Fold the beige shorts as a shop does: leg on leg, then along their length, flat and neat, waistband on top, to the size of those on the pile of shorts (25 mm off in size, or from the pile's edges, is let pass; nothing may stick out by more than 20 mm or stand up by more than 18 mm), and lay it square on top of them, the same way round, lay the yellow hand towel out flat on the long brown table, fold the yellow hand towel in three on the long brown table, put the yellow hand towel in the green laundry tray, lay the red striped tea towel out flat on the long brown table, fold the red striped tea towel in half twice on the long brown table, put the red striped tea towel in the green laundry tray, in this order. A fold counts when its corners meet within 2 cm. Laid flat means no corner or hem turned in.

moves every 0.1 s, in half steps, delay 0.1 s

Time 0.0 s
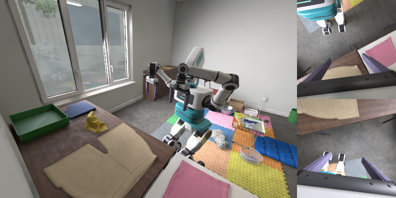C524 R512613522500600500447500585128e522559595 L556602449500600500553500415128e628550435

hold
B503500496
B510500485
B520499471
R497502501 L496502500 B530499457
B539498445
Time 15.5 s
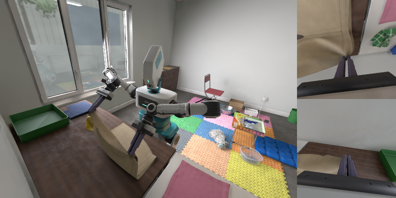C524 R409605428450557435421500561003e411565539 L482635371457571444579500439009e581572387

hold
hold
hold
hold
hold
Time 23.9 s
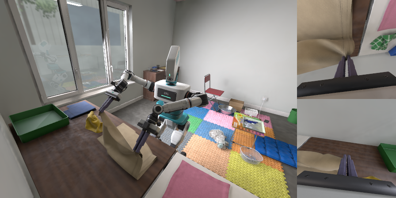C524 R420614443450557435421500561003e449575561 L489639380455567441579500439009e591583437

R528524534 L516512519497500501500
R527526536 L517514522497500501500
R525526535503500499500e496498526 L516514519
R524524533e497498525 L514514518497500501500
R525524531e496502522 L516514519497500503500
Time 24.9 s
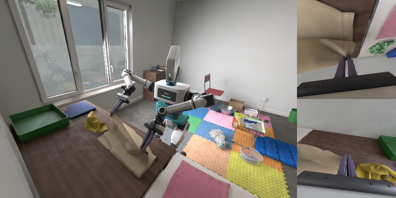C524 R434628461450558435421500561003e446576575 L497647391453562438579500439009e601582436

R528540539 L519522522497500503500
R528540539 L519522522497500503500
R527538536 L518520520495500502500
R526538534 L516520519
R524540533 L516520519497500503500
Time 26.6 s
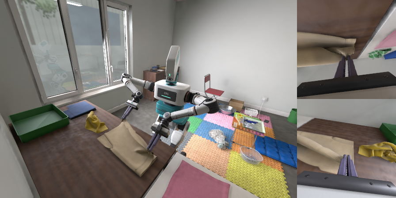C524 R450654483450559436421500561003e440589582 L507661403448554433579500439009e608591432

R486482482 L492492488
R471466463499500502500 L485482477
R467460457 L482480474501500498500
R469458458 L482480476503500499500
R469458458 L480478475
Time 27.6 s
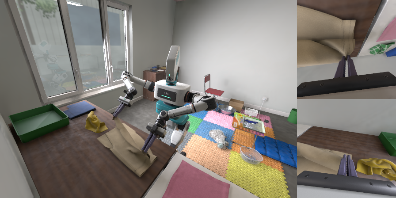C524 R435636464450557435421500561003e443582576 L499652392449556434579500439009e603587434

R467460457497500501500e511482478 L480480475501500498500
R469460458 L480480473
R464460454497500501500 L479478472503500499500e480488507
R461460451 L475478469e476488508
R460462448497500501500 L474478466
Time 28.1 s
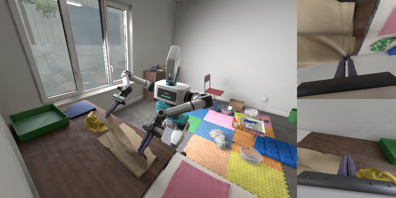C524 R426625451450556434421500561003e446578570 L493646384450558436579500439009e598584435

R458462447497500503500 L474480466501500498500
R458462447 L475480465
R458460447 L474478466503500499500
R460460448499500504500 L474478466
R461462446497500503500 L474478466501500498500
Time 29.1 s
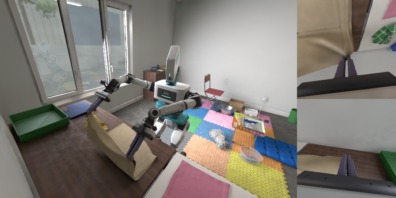C524 R406607425449554433421500561003e454579544 L480636368452562438580501439009e581587439

R499498502499500502500
hold
hold
hold
R500500500
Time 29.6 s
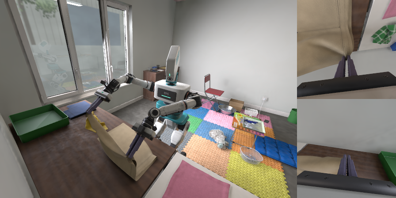C524 R406606425448553433421500561003e454579544 L480636368452562438580500439009e581587439

hold
hold
hold
hold
hold
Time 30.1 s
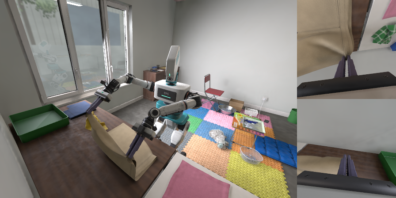C524 R406606425448553433421500561003e454580544 L480636368452562438580500439009e581587439

hold
hold
hold
hold
hold
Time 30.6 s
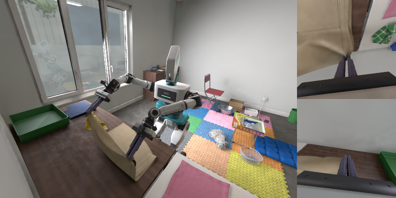C524 R406606425448553433421500561003e454580544 L480636368452562438580500439009e581587439

hold
hold
hold
hold
hold
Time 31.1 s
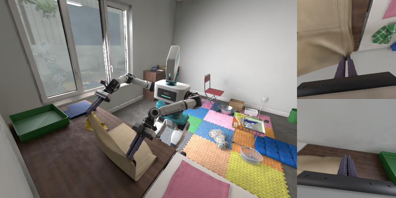C524 R406606425448553433421500561003e454580544 L480636368452562438580500439009e581587439

hold
hold
hold
hold
hold
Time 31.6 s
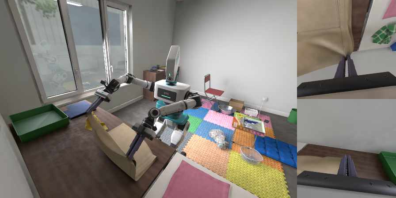C524 R406606425448553433421500561003e454580544 L480636368452562438580500439009e581587439

hold
hold
R514504518 L509506510497500501500
R529508537 L515512521497500503500
R532506545 L520512527497502503500
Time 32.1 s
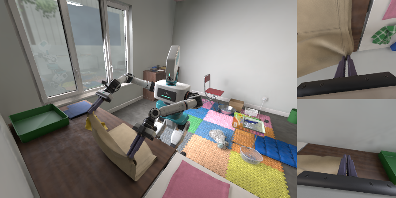C524 R408607428448553433421500561003e454579546 L481638369452561437580500439009e583587439

R533510543 L518514524497500501500
R529524537e491488539 L516518519497500501500
R524536533 L514520518497500501500
R523542530503500499500 L515520517497500501500
R523542530 L512520518497500501500
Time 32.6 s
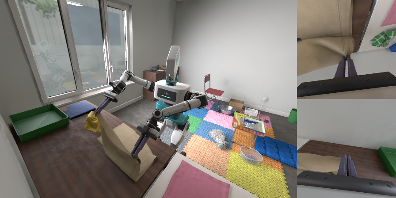C524 R416615439448553433421500561003e449576559 L486642376450557435579500439009e591585437

R523542530 L512520518497500501500
R523542530501500498500 L513522516497500501500
R525542531503500497500 L513522516499500502500e511500498
R525542531 L513520516499500502500
R523542530 L513518516497500501500
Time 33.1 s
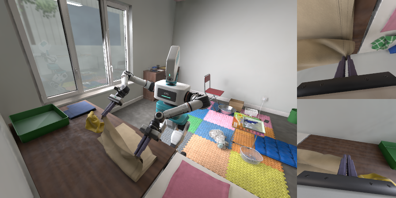C524 R422625447449555434421500561003e447578565 L489648380449556434579500439009e593585436

R523542530 L513520516497500501500
R523542530503500499500 L512520518497500503500
R523542530 L512520518
R523544530e492510514 L513520516497498501500
R523544530501500498500e495506513 L513520516497498501500
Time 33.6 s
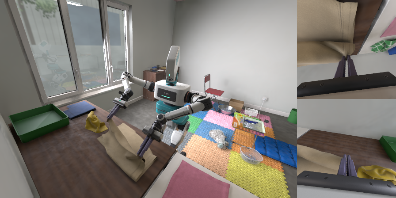C524 R429637455449555434421500561003e444582569 L493653384448553433579500439009e597588434

R525540531503500497500e493512512 L513520516497500501500
R525540531e491516512 L513520516497500501500
R523542530e492516510 L513520516497500503500
R521542529e495514509 L512520518
R521536528501500498500e495516509 L513518516
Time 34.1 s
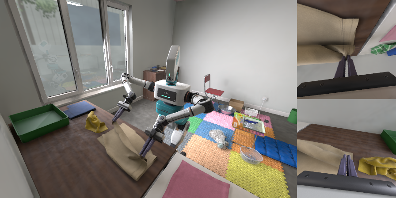C524 R435648463450557435421500561003e442585573 L497659389447550431579500439009e599591433

R520534525503500499500 L511514515
R518532524503500499500 L512512513
R518530524 L512514513
R518530526 L512514513
R518530526 L512514513
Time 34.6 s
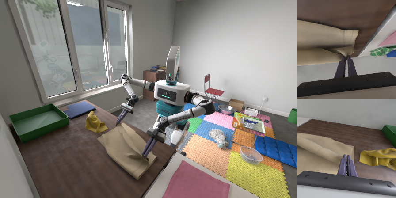C524 R441657470450558436421500561003e440590575 L500663393447550432579500439009e601593432

R518530526503500499500 L512514513
R517528524 L510514513
R509516514 L508508507
R502506505e496514505
Re499506502
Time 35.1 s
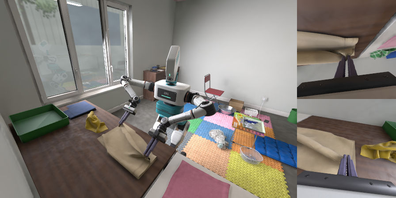C524 R444663476451559436421500561003e439594576 L502666396447550432579500439009e603595431

hold
hold
hold
hold
R506506511 L508502507
R515514523 L517506517
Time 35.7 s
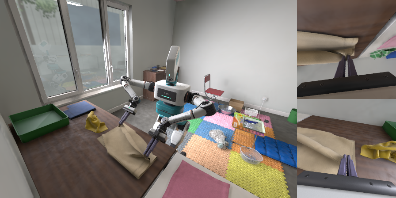C524 R444663476451559436421500561003e439594576 L502666396447550432579500439009e603595431

R515516527503500499500 L520506521
R516516525 L520506521
R516514525e496520511 L518506520
R515514527e494530515 L519506518
R515512527503500499500 L520506516
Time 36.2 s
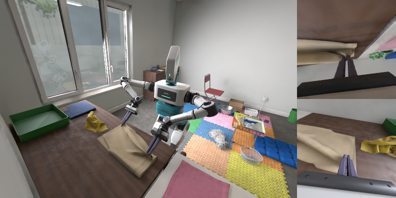C524 R449667482451560437421500561003e438598579 L507667402447550432579500439009e606596431

R514510525 L518506515
R514508525503500499500 L516504515
R511508526 L516504513
R506504517 L512502507
R502502507
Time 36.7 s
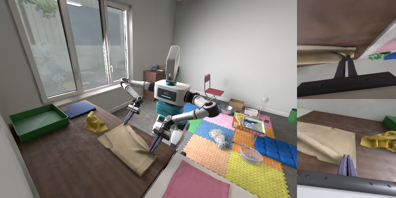C524 R453670489452561437420500561003e438601583 L511668407446550432579500438009e609597431

hold
hold
hold
R488480487 L493490484
R476460474 L484478475501498498500
R472452468 L481474471
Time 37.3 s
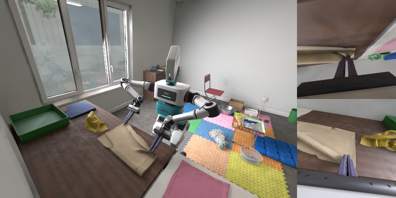C524 R452668488452561437421500561003e438601583 L511668406446550432579500438009e609596431

R472450468499500502500 L481474471501498498500e489476506
R472450466497500503500 L480474473
R472450466 L480474473503498499500
R475450465 L480474473
R473450464499500504500e506472490 L480472473501500498500
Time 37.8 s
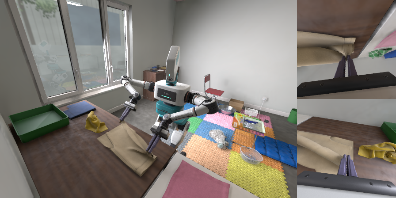C524 R445656479451560436421500561003e439595583 L506661399448552432579500439009e607591432

R471450463e507472488 L480476475501500498500
R469450462e507476488 L481478478
R470452461497500501500e505480487 L485478479
R470452461 L485478477503500499500
R470454461 L485478479
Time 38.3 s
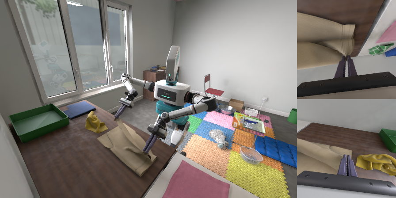C524 R437642469450559436421500561003e441588580 L501655393448553433579500439009e604588433

R472454461 L484480481
R472454461497500501500 L485478479
R469452462 L485478479
R469454462 L483478478501500498500
R470454461499500502500 L483478478
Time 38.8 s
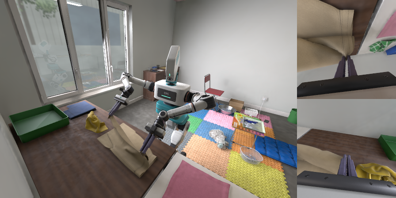C524 R429630458450558435421500561003e442584574 L496649387449554434579500439009e601585434

R470454461497500503500 L485480479
R471454463 L485480479502500501500
R469458462 L482480476503500499500
R470462461497500503500 L480480473
R470466461e514488469 L480482473501498498500
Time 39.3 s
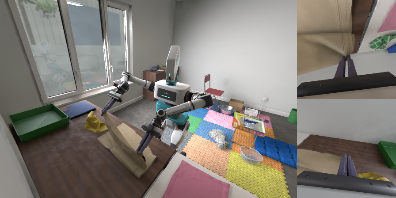C524 R421618447450556435421500561003e445580566 L492643381449556435579500439009e597583436

R468466462 L480482473
R468462460497500503500 L479482472503500499500
R470464461 L479482471
R470464461 L479482471
R472466466 L482484476501500498500
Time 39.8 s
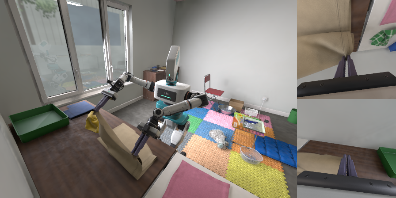C524 R412608436449554433421500561003e449579556 L486638373450558436579501439009e590584437

R492484493497500503500 L495494492
R512504520 L508502507
R521510534 L514504514
R522512532 L512508513
R514508518 L508506507e506490502
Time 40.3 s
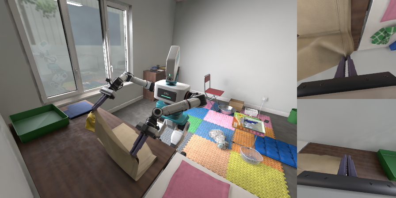C524 R412605436448552432421500561003e449578556 L485637372450559436579500439009e589584438

hold
R499500502
hold
hold
hold
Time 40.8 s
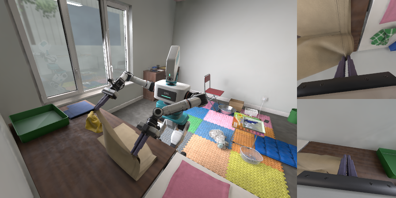C524 R414606438448553433421500561003e448578558 L485638373450559436579500439009e589583438

hold
hold
hold
hold
hold
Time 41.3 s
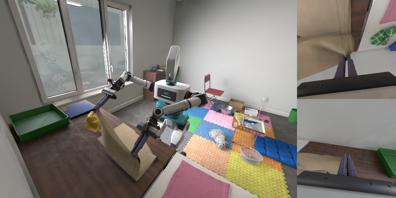C524 R414606438448553433421500561003e448578558 L485638373450559436579500439009e589583438

hold
hold
hold
hold
hold
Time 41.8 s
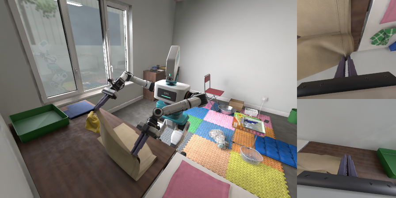C524 R414607438448553433421500561003e448578558 L485638373450559436579500439009e589583438

hold
hold
hold
hold
hold
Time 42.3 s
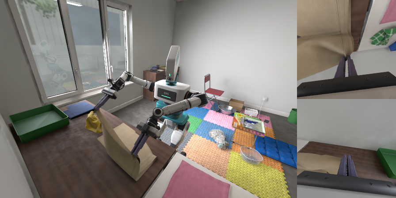C524 R414606438448553433421500561003e448578558 L485638373450559436579500439009e589583438

hold
hold
hold
hold
hold
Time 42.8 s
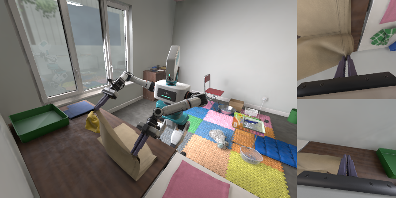C524 R414606438448553433421500561003e448578558 L485638373450559436579500439009e589583438

hold
hold
hold
hold
hold
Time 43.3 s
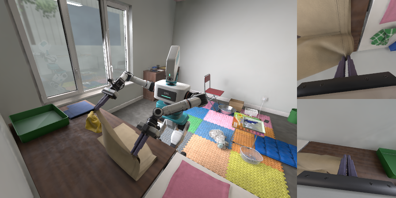C524 R414606438448553433421500561003e448578558 L485638373450559436579500439009e589583438

hold
hold
hold
R486498486 L497500492
R475496471 L492498486
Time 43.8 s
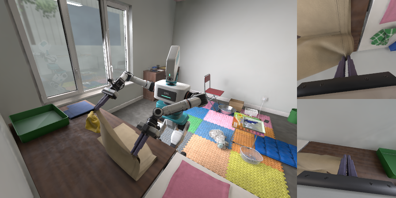C524 R414606438448553433421500561003e448578558 L485638373450559436579500439009e589583438

R473498464499500502500 L491498486
R473496464 L491496486
R473496464497500503500 L490496487
R473496464 L490498487
R473496464499500504500 L490496487
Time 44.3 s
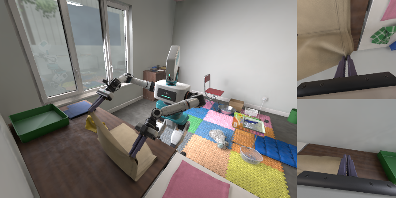C524 R406606428448552432421500561003e452582546 L483637369451559436579500439009e585585438

R476496467 L490496487
R486506482 L495502492
R495516496497500501500 L501508498
R500518504 L502508501
R502518505 L502508501
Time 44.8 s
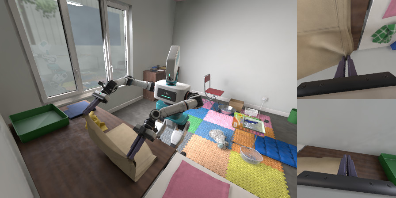C524 R402607422447550432421500561003e454584541 L481638367450559436579500439009e583587438

R503520503 L504508501
R505520504 L503508503
R511516515 L505508508
R520512527503500499500 L511510515497500501500
R523508530503500497500 L513508516
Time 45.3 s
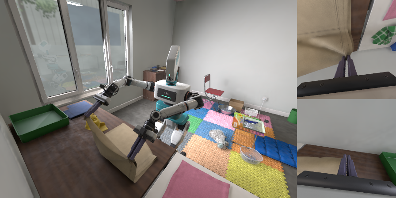C524 R403612424447550431421500561003e451585545 L482640368451559436579500439009e584587438

R523508528503500497500 L513508516
R523512530 L513510516
R523510530503500499500 L512510518499500502500
R521518529503500497500e494490526 L511512515e518510492
R521528528 L512514513e517516489
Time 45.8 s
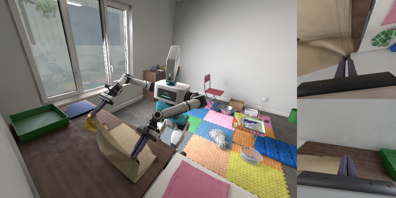C524 R409615433448552432421500561003e448583553 L485643373450557435579500439009e589585437

R521530528503500499500 L511516515498500499500
R521530528 L511514515497500501500
R521530528 L510514513
R521532528 L510514513497500501500
R521532529503500499500 L511514515
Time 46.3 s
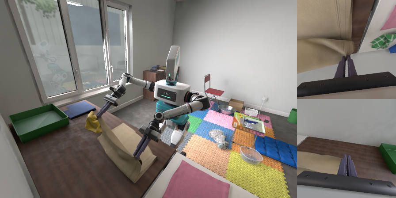C524 R416624441448554433421500561003e445583562 L489647377449556434579500439009e594588435

R521532529 L511514515
R521530528 L512514513499498502500
R521530528503500499500 L512516513
R521530528 L509514514497500501500
R521532528 L509514514
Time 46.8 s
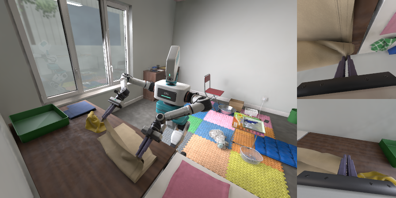C524 R421632448449555434421500561003e443585566 L491651381449554433579500439009e597589434

R521532528501500498500 L512514513
R521532528 L512514513499500502500
R520530527503500499500 L511514515
R518530526 L511516515
R520530525503500499500 L512514513498498499500
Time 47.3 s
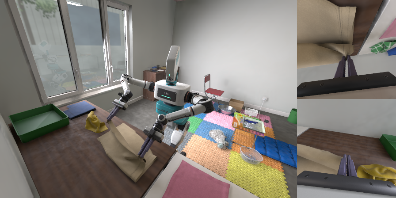C524 R427640456449556434421500561003e441588571 L494654385448553433579501439009e600591433

R520530525 L512514513
R518530524 L511514515499500502500
R518530524501500498500 L512514513499500502500
R518530526 L510514513497500501500
R520530527503500499500e498504510 L509514514
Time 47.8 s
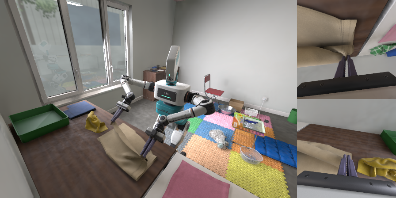C524 R433648463450557435421500561003e440592574 L498658388448552432579501439009e602594432

R520530527 L511514515
R518530524503500499500 L512514513
R518532526 L512514513499500502500
R518528524 L512514513
R511516515 L508508507
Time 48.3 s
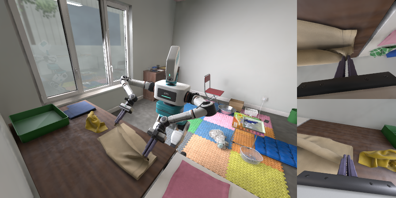C524 R438658470450558436421500561003e439595577 L501663393447550432579500439009e604597431

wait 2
R500500500
hold
L500500500
hold
R503506508 L503502503
